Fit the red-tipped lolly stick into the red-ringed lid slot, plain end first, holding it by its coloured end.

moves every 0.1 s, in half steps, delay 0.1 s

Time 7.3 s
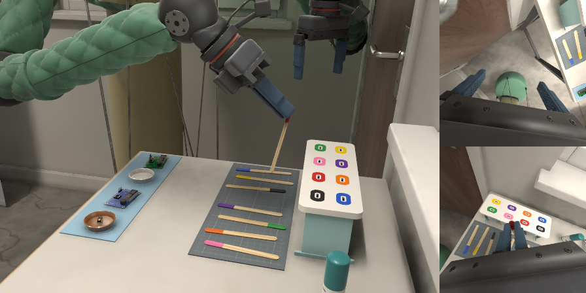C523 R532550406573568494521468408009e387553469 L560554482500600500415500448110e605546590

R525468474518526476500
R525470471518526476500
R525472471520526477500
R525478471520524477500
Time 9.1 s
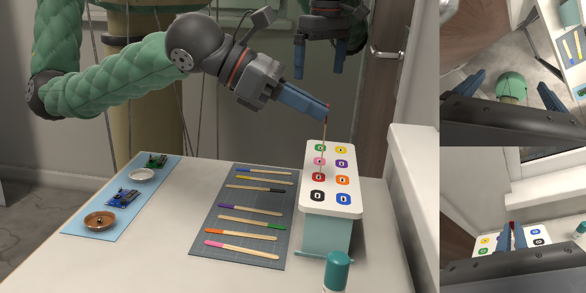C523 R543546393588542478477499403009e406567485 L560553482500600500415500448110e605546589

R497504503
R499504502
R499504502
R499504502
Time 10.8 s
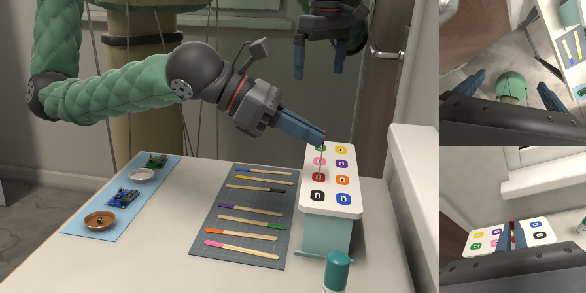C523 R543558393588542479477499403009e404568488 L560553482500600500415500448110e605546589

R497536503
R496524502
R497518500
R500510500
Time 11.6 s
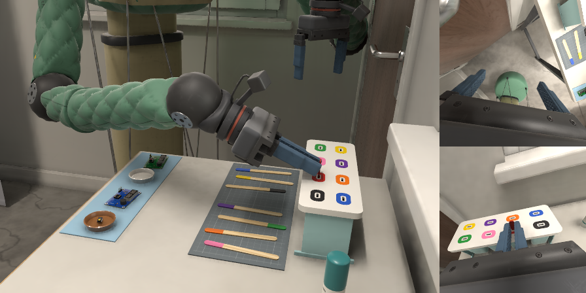C523 R542568393588542478477499403009e404570491 L560553482500600500415500448110e605546590

R499498502500500500535
hold
hold
hold
hold
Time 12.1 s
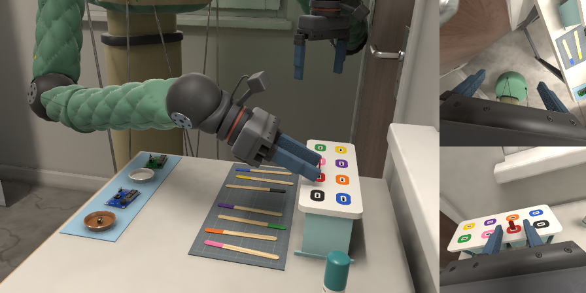C523 R542569393588542479477499403044e404570491 L560553482500600500415500448110e605546590

hold
R493490502
R482482506
R468470509
R457456513
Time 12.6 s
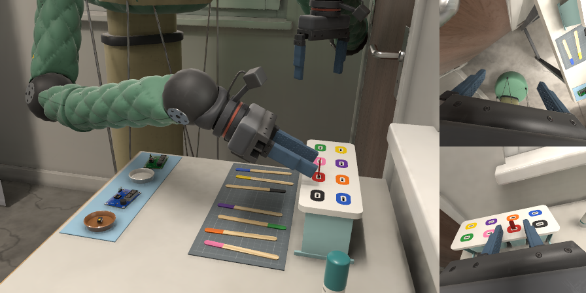C523 R540567394588542478477499403044e403570491 L560553482500600500415500448110e605546589

R454444513
R455438512e477494493
R464440511
R471444509
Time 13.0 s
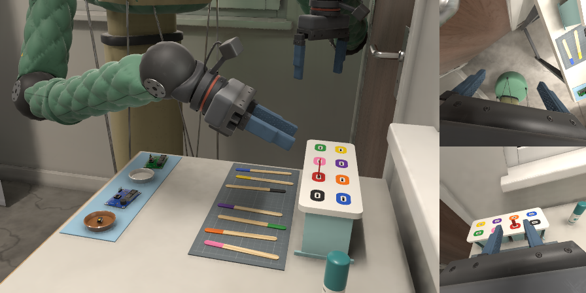C523 R531556396588542478477499403044e395569491 L560553482500600500415500448110e605546590

R476454506
R485466505
R492478503500500500500
R497490503
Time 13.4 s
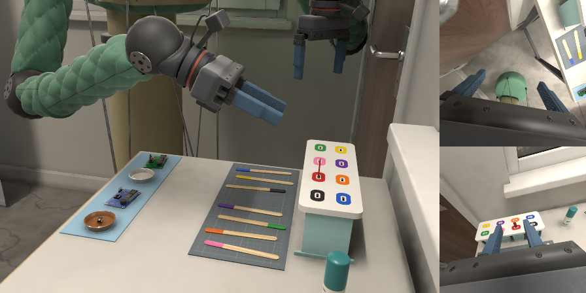C523 R527548397588542478477499403044e391568490 L560553482500600500415500448110e605546589

hold
hold
hold
R499496502
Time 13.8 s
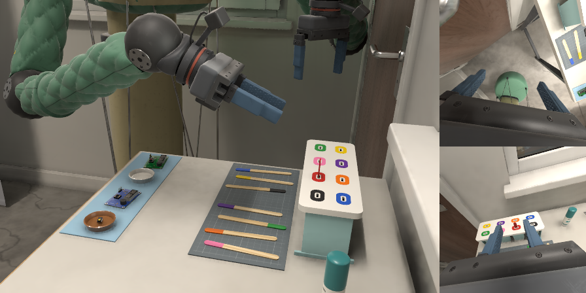C523 R527547397588542478477499403044e391568490 L560553482500600500415500448110e605546589

hold
hold
hold
hold
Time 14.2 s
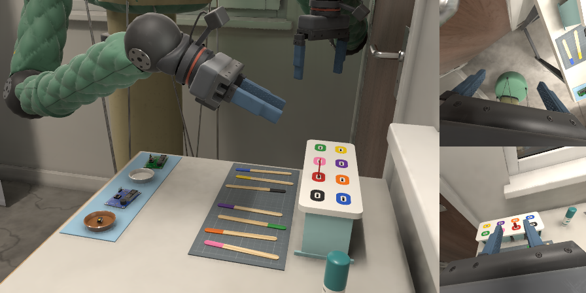C523 R527547397588542478477499403044e391568490 L560553482500600500415500448110e605546589

done
